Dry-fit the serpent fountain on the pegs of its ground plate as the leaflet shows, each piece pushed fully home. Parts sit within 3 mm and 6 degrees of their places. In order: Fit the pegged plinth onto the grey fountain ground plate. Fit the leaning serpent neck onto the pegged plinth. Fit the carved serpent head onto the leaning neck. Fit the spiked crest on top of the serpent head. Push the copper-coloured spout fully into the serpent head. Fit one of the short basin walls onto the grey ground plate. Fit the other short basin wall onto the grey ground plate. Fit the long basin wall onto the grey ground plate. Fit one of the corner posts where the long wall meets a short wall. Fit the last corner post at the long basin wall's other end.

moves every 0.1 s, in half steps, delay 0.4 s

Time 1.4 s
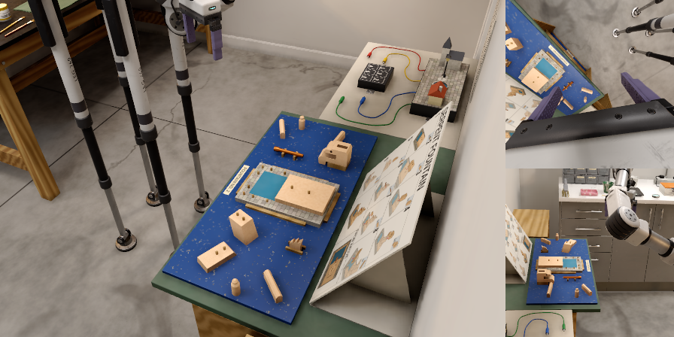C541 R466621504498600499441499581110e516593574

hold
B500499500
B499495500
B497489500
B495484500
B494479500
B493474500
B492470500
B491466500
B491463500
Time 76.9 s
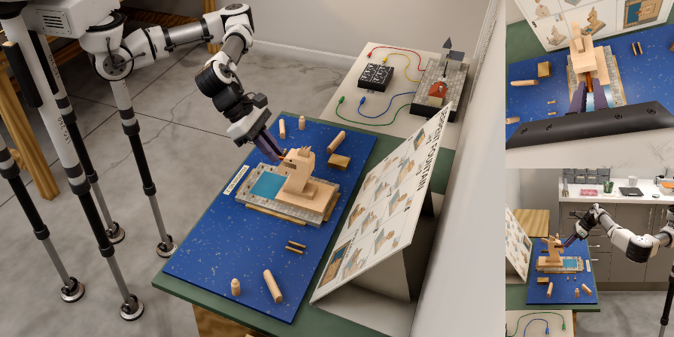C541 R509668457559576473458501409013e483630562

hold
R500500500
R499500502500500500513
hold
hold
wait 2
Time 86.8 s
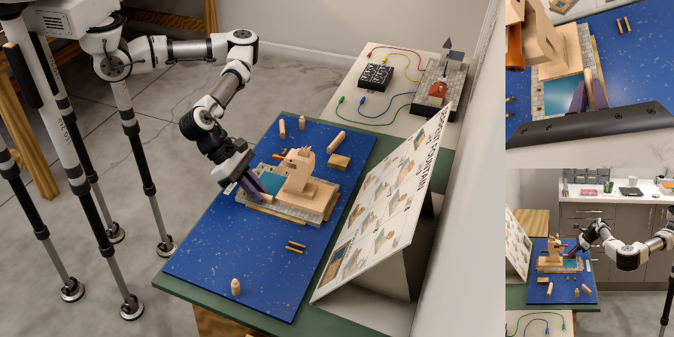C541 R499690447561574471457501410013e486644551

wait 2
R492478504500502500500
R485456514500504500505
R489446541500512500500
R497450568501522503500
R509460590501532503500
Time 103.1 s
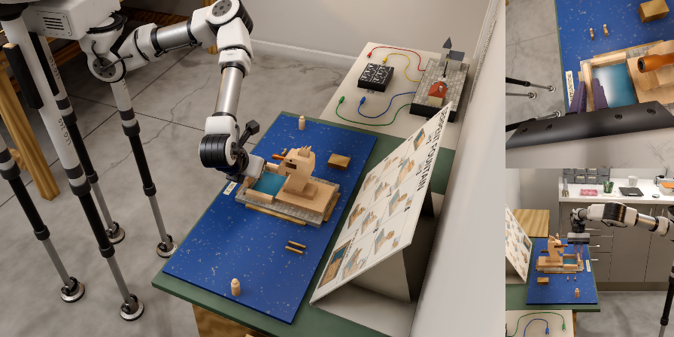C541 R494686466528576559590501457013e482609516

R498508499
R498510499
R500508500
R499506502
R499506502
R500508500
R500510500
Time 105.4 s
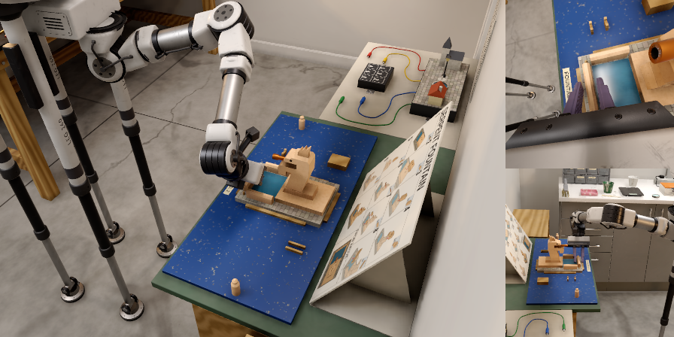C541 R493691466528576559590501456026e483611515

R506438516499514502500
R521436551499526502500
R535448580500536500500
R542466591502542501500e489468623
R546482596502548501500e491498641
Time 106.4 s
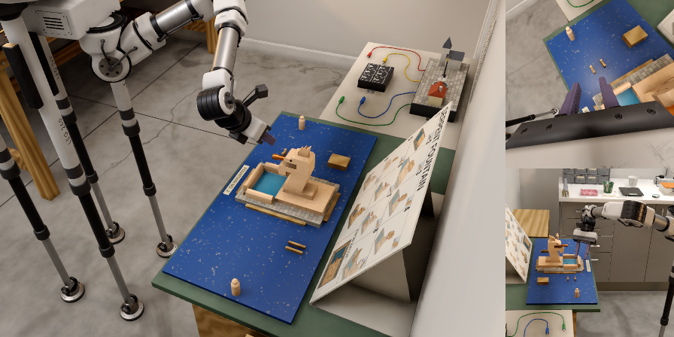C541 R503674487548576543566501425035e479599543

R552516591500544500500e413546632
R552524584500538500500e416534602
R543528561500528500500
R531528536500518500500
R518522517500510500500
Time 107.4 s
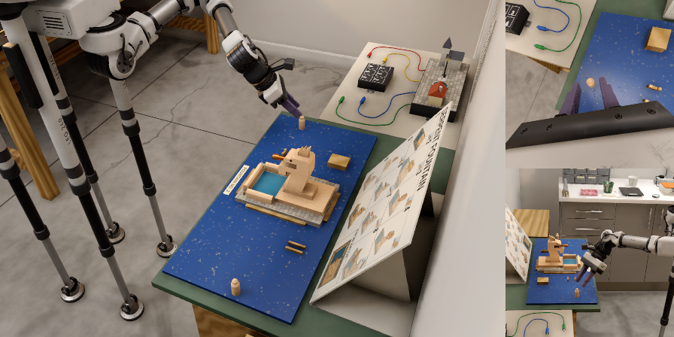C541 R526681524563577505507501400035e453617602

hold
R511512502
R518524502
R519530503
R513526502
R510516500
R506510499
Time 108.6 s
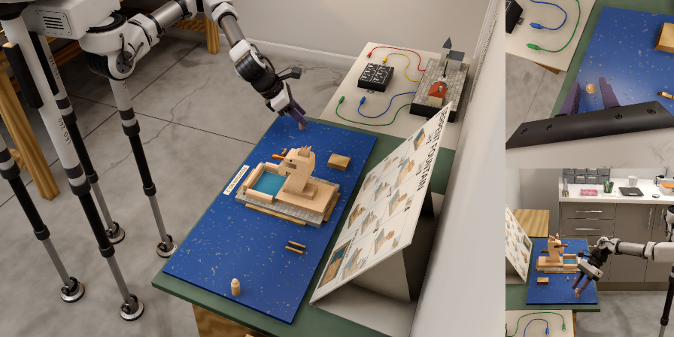C541 R530688524563577505507501400035e455622601

hold
hold
hold
hold
hold
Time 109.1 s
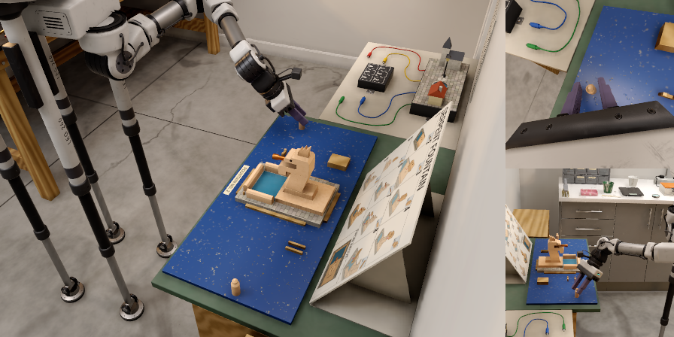C541 R530688524563577505507501400019e455622601

R500500500500500500497
R500500500500500500496
hold
hold
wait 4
R498480496500504500500
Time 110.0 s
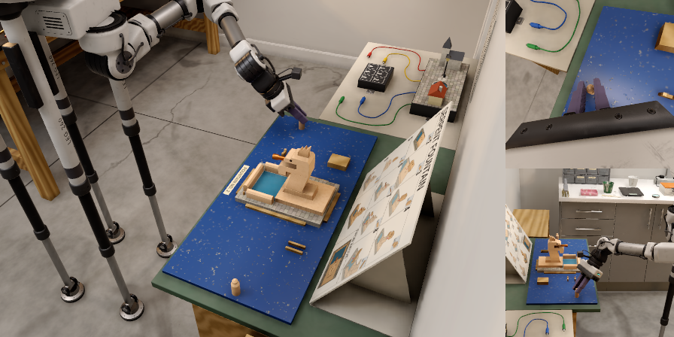C541 R530688524563577505507501400015e455622601

R492460487500506500500
R477446463500512500500
R464444439500518500500e506464485
R455452421500524500500e513464477
R450464413500528500500
R447474411499530502500
R445480410499530502500
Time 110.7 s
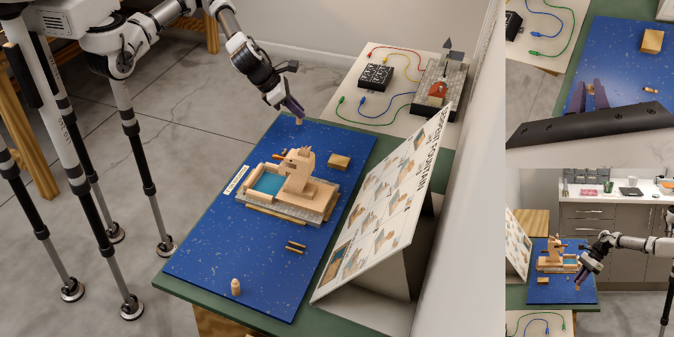C541 R526678517564577500499501400015e455616600

R444488409500530500500
R444496409500528500500
R446510412500526500500e541498450
R450522420499522502500e541504450
R467528446499516502500
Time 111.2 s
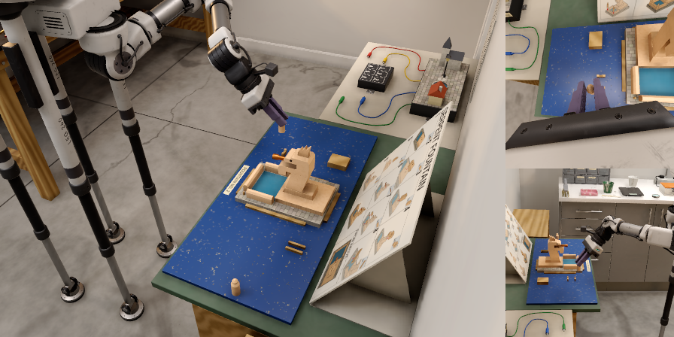C541 R513671496561577485475500403015e460612594

R483530472
R493524488498504499500
R498516496
R500508500
hold
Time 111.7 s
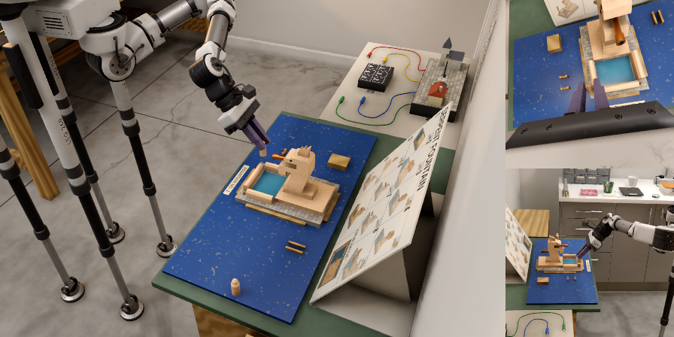C541 R501676477557578473457500410015e470613582

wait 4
R500502500
R500508500
R500512500
R500514500
R500514500
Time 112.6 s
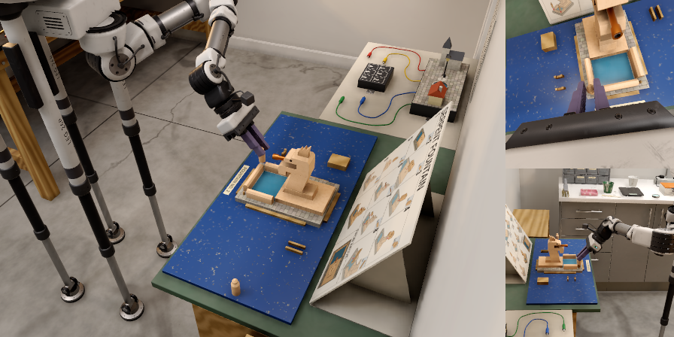C541 R501679476557577472456500410015e471616581

R500510500
R500506500
R500506500
R500508500
R500508500
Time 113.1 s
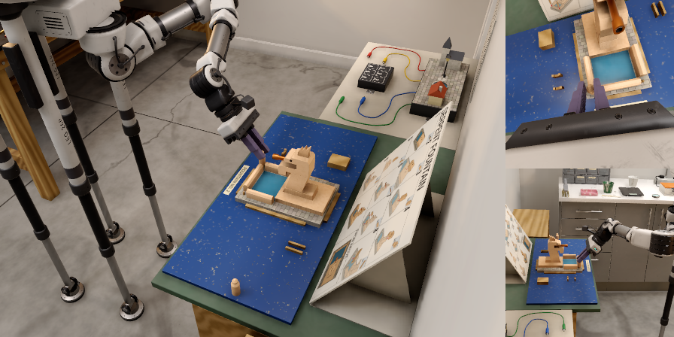C541 R501682476557577472456500410015e472618581

R500508500
R500508500
R500508500
R500506500
R500504500
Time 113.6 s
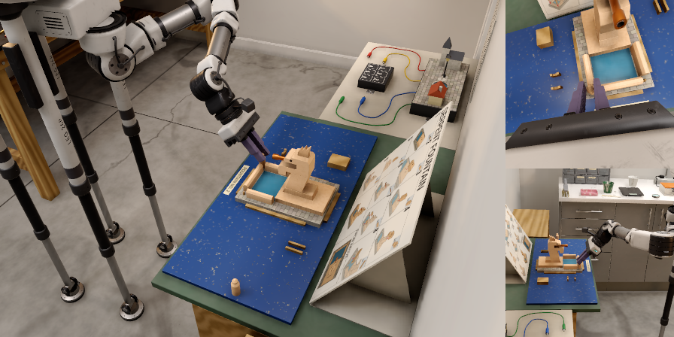C541 R501684476557577472456500410015e472619580

hold
hold
R500500500
hold
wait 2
R500500500500500500510
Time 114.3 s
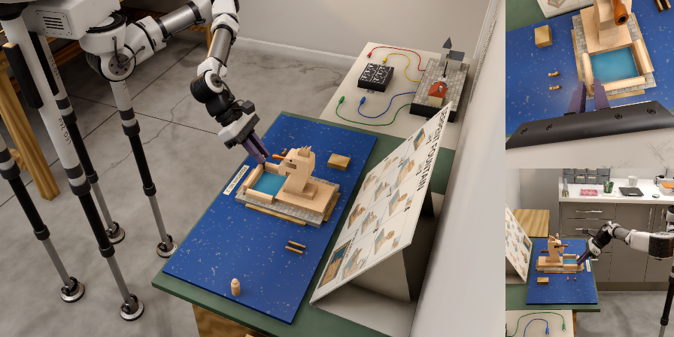C541 R501685476557577472456500410015e473620580

hold
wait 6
R492480504
R484460502500500500509
R474446475
R468446440
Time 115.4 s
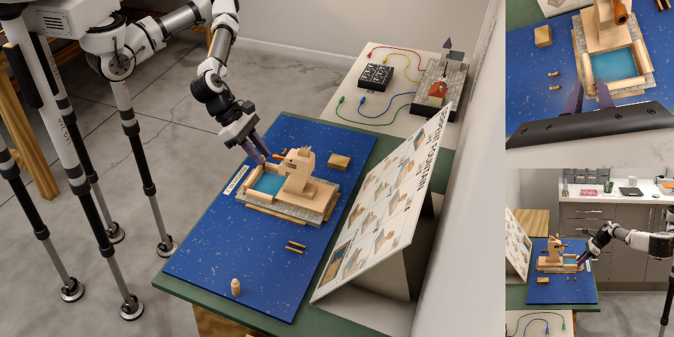C541 R501685476557577472456500410025e473620580

R467460413501500498500
R469474399e546474386
R473484394
R475490394
R475494394498500499500
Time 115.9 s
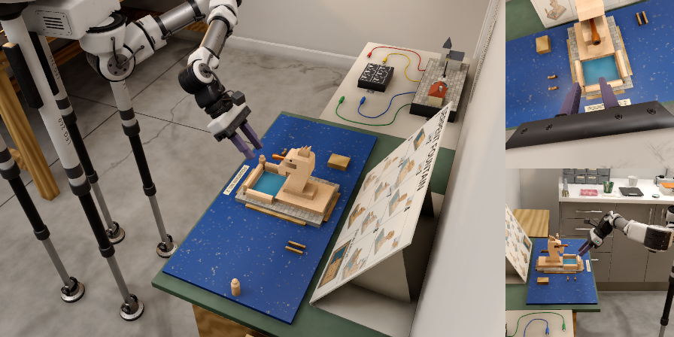C541 R495674468557577472456500410034e474614575

R476498392
R479500392
R479504392499500497500
R481506393
R482508391
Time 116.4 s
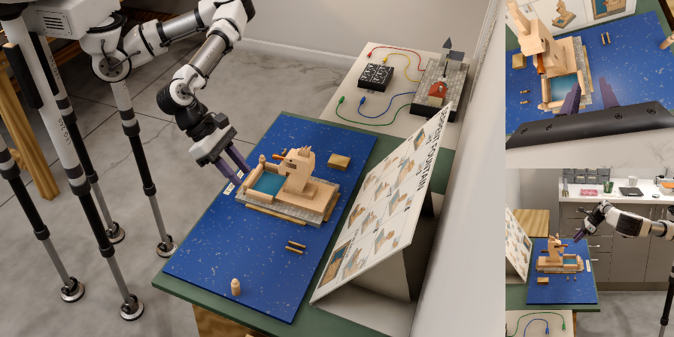C541 R488671440558577472456500410034e484611544

R486512392498502499500
R488516393
R491522395
R496528403498500499500
R502532426
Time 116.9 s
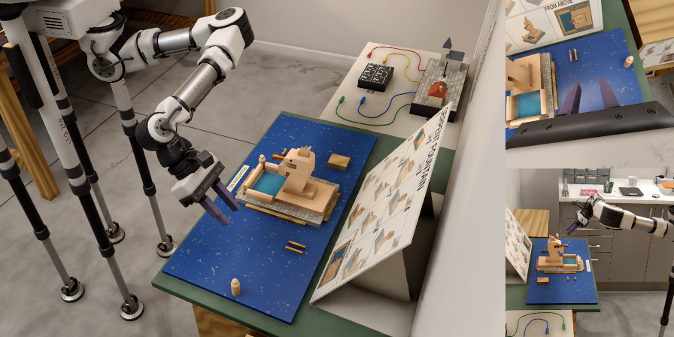C541 R482673409559576472456501410034e482615508

R508528452
R511520476
R508514491
R504508498
hold
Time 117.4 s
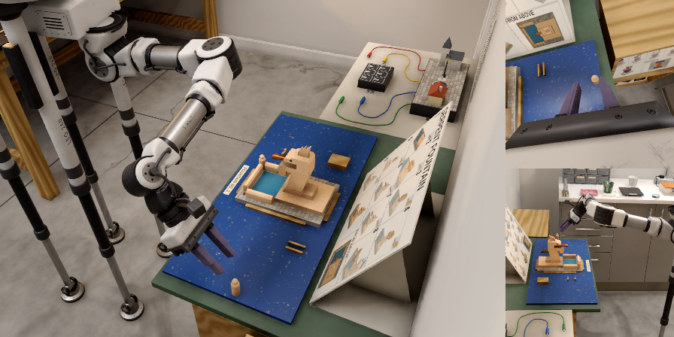C541 R481679388559576473457501410034e476621490

hold
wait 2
R508514496
R514526493
R516530491
R514524493
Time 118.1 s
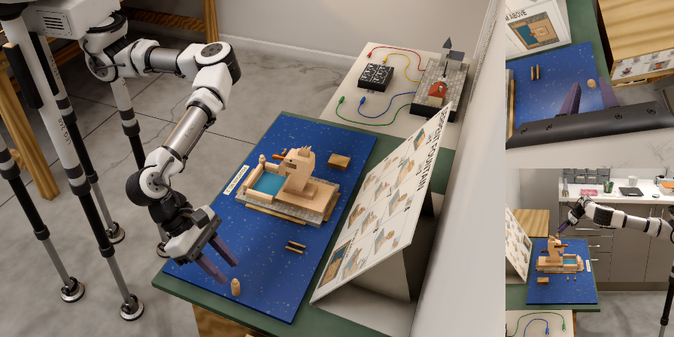C541 R482682386559575472456501410034e475623487

R509518497
R506512499
hold
R501502498
R501500498501500498485
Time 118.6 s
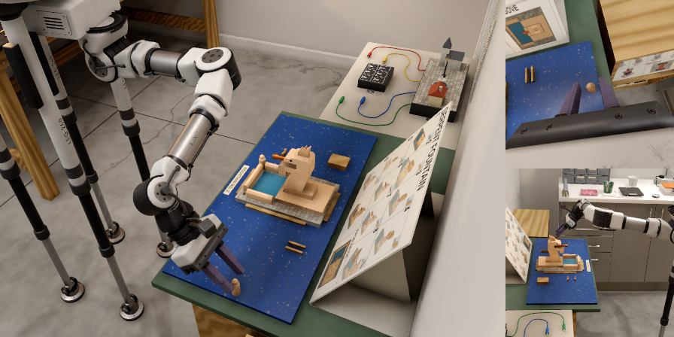C541 R485688384559575472456501410034e475627486

R500500500
hold
hold
hold
hold
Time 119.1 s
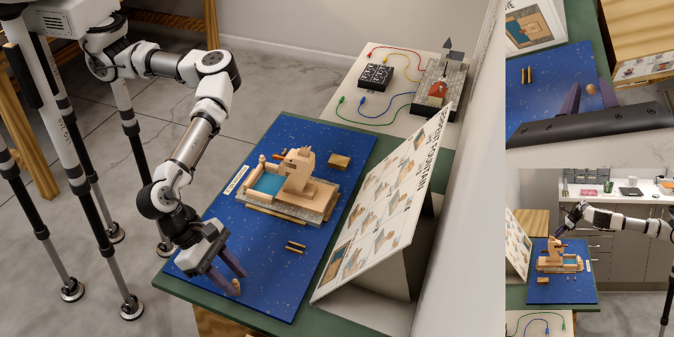C541 R486689384560575472456501410034e475627486

hold
hold
R500500500499500502497
R500500500497500501496
hold
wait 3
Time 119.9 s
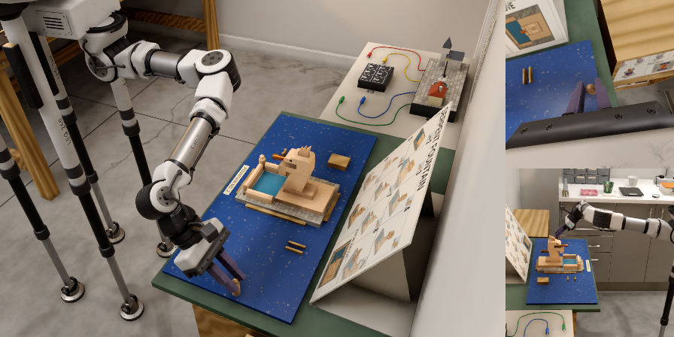C541 R486689384560575472456501410019e475627486

hold
R501480506e502480508
R500458517
R501444544
R502446572
R505454593
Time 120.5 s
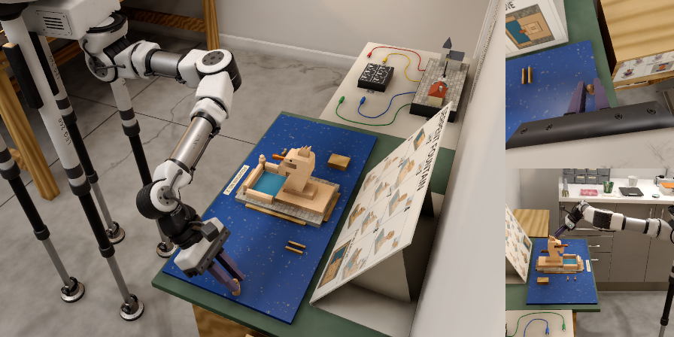C541 R486689384560575471456501410016e475627486

R505464600
R504472604
R504480604
R505486607
R505490607
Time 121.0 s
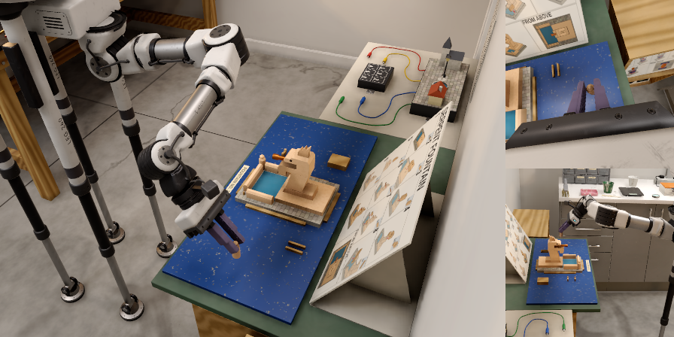C541 R487675400560575471456500410016e480618499

R504498609
R505504607e495486608
R504514604e490492604
R504524594e490504597
R501532566e494512566
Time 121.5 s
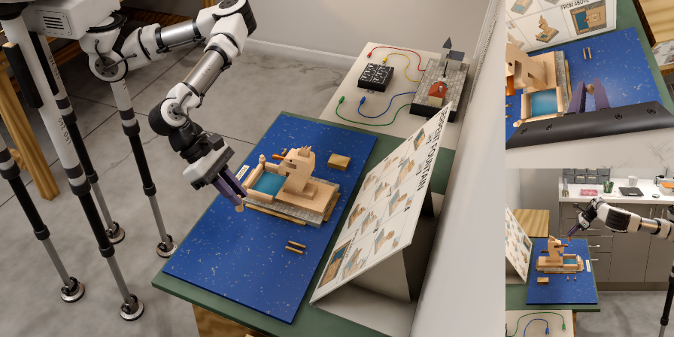C541 R488671431560575471456500410016e485611531

R501534537499500502500e497514537
R500526517e498510513
R501516506e500508500
R500508500502500501500e502506497
hold
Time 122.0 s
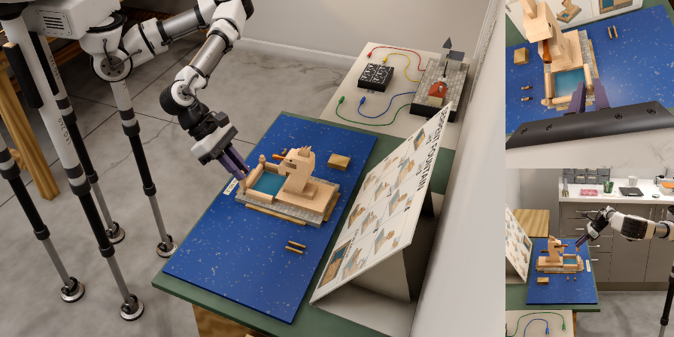C541 R489676450559575470456499410016e483611550

hold
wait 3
R500502500501500498500
R500508500
R498512499
R500514500
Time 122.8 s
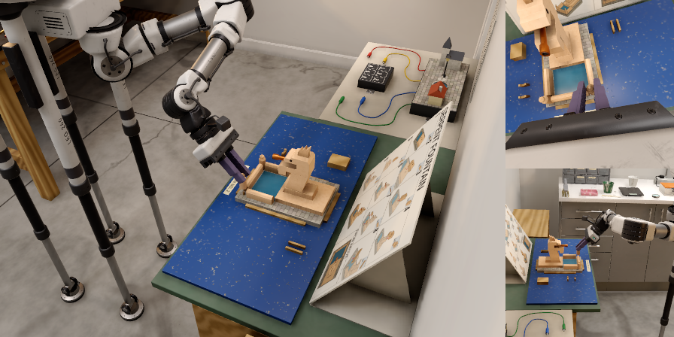C541 R489679451559575471456499410016e483613552

R500514500
R501510498
R501506498
R500506500
R499508502
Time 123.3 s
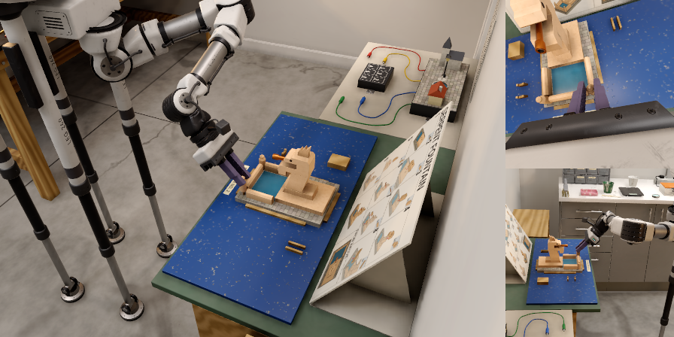C541 R489682451559575471456500410016e484615551

R500508500
R500508500
R500510500
R500510500
hold
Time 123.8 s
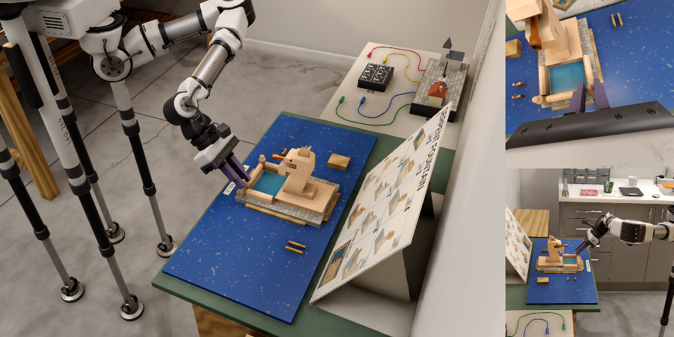C541 R489683451560575471456500410016e484616551

hold
hold
R500502500500500500510
hold
hold
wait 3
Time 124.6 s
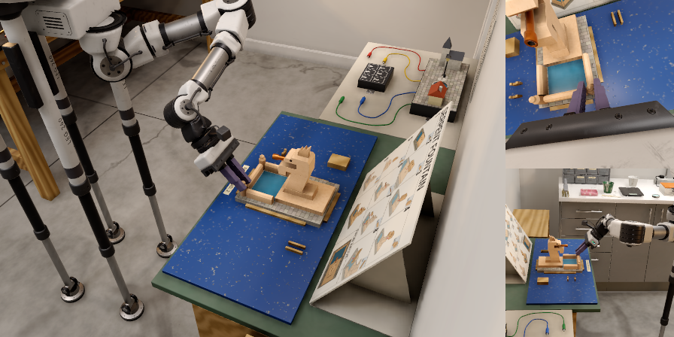C541 R489685451560575471456500410016e484617550

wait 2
R492478504
R484454506500500500534
R473428496
R466414479
R465410459e502482458
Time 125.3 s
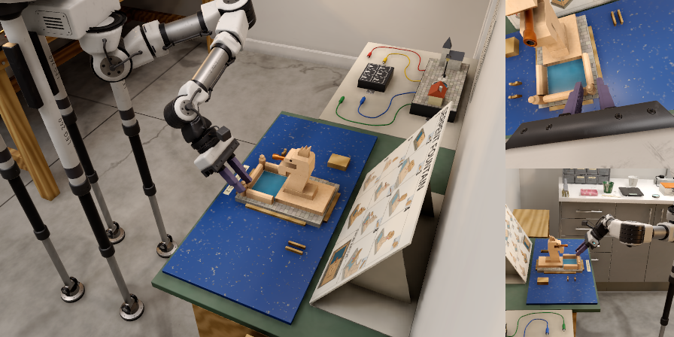C541 R489685451560575471456500410026e484616551

R469416450e505490446
R477436455e502484451
R485452468e498480464
R492470483
R497484491
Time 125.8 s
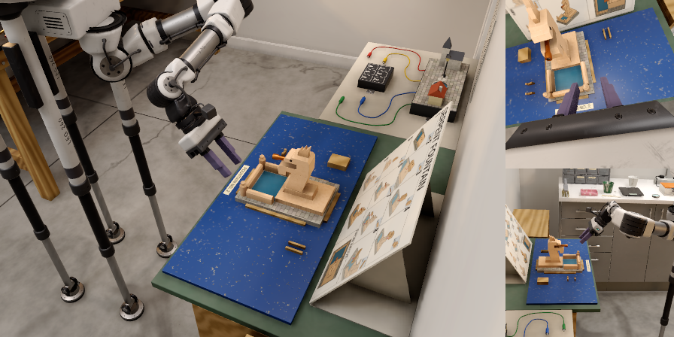C541 R482667448560575471456500410047e483610547

R499494497
R501498498
hold
hold
R500500500
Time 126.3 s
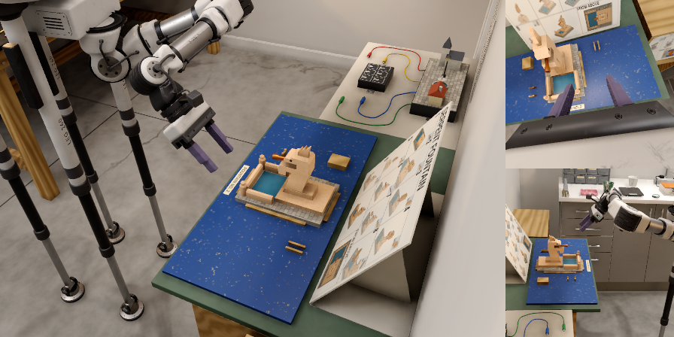C541 R478655440559575471456500410060e483606539

hold
hold
hold
hold
hold
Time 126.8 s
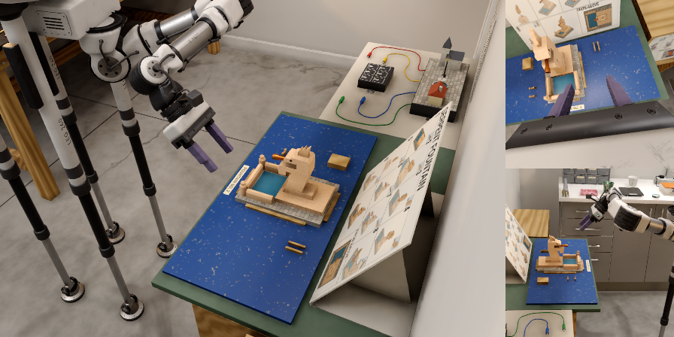C541 R478655440559575471456500410060e483606539

hold
hold
hold
hold
hold
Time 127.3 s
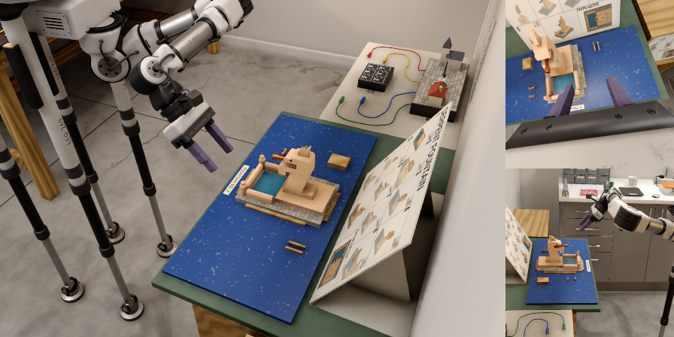C541 R478655440559575471456500410060e483606539

done
